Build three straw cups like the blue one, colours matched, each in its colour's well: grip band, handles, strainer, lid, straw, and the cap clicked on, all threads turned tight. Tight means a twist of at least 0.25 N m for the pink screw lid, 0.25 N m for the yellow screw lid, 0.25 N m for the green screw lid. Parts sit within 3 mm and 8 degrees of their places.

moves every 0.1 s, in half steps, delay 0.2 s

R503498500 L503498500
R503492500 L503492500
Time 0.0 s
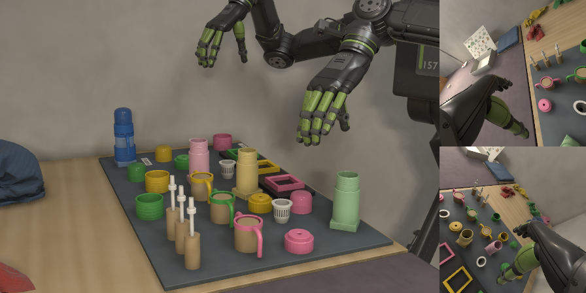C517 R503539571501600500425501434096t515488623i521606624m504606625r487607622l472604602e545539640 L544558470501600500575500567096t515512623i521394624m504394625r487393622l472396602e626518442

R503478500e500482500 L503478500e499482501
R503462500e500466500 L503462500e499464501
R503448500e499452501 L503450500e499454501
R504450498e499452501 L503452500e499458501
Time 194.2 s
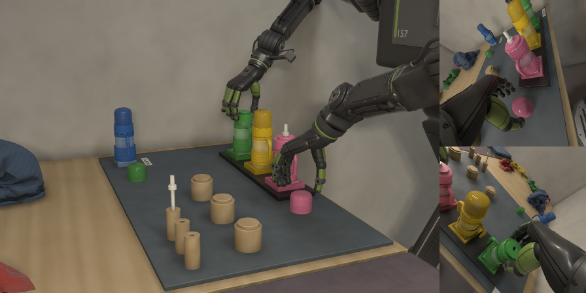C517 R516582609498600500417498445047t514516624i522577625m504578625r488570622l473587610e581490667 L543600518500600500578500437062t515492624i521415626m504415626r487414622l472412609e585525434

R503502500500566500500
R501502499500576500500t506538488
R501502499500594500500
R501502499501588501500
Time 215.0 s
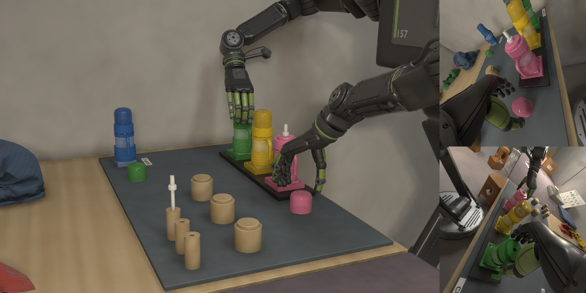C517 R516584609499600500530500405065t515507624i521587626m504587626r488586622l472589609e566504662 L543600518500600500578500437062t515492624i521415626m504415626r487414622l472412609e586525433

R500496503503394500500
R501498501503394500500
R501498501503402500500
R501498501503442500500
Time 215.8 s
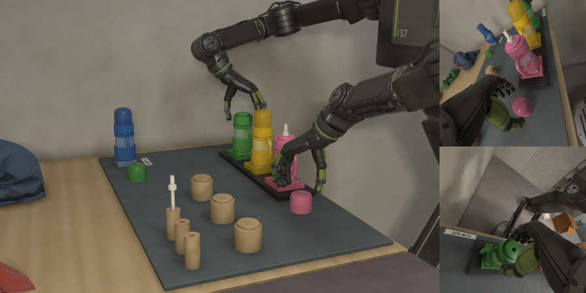C517 R515583610500600500600500501065t515507624i521587626m504587626r488586622l472589609e548518648 L543600517500600500578500437062t515492624i521415626m504415626r487414622l472412609e586525433

hold
R504498498500504500500t500505500i500497500m500495500r500495500l501495500
R504498498500508500500
R503498500500508500500t500505500i500497500m500495500r500495500l500496500
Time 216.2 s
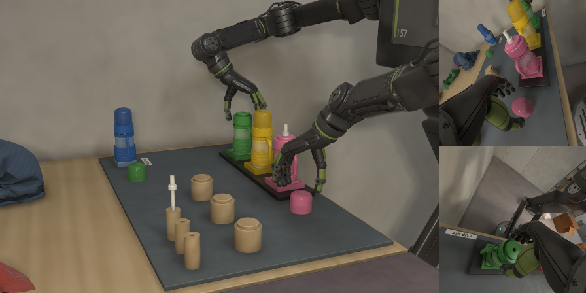C517 R515583610500600501600500501064t515508624i521586626m504586626r488586622l472588609e548518648 L543600518500600500578500437062t515492624i521415626m504415626r487414622l472412609e586525433

R501498499500506500500t500504500i500496500m500495500r500495500l500496500
R501498499500506500500t500504500m500494500r500495500l500496500
Rt500504500i500496500m500494500r500495500l500496500
R503498500500504500500t500499500i500495500m500499500r500495500l500496500
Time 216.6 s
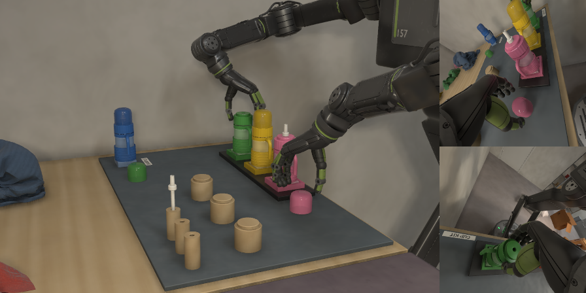C517 R516583610500600501600500496054t515512624i521583626m504580626r488580622l473582609e548518648 L543600518500600500578500437062t515492624i521415626m504415626r487414622l472412609e586525433

R503498500500504500500i500494500m500500499r500494500l500496500
R503498500500504503500i500494500r500494500l500496500
R503498500500508503500t501516499i499493499m500494499r500498500l500497500
R501498499500522500500t503532494i499487497m501490498
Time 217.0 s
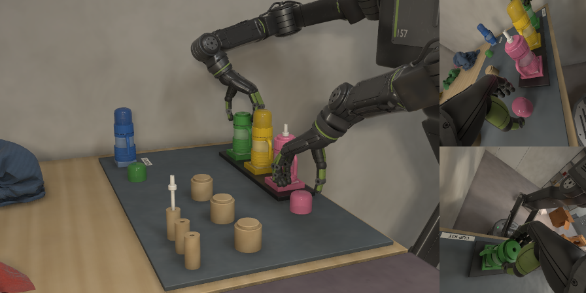C517 R516583610500600501600500493052t514511624i521577626m504578625r488572622l473576609e549517649 L543600518500600500578500437062t515492624i521415626m504415626r487414622l472412609e586525433

R501500499500540500500t505542488i499481495m501488497
R504500498499568501500i499479495m501487497
R505500497499594501500t504540487i499476494m500484496r500498500l500497500
R505502497499604501500
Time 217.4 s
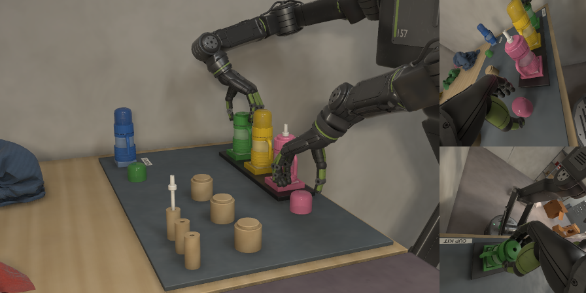C517 R515584610500600501597500476047t515516624i521577626m504578625r488571622l473574609e550517650 L543600518500600500578500437062t515492624i521415626m504415626r487414622l472412609e586525433

R505504497499606501500
R504502498499608501500
R503502500499608501500
R503502500499608501500
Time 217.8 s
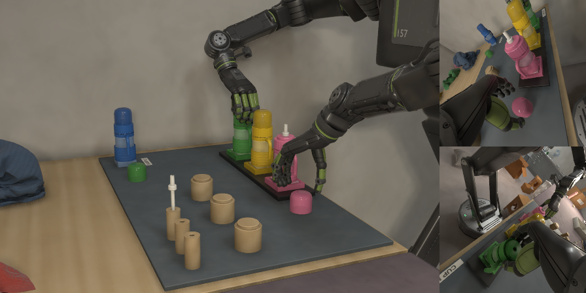C517 R516584609499600501555501416047t515516624i521577626m503578625r488569622l473571609e561509659 L543600518500600500578500437062t515492624i521415626m504415626r487414622l472412609e586525433

R503502500499604501500e552446520
R503502503499578501500
R503502503499554501500
R501502501500542500500
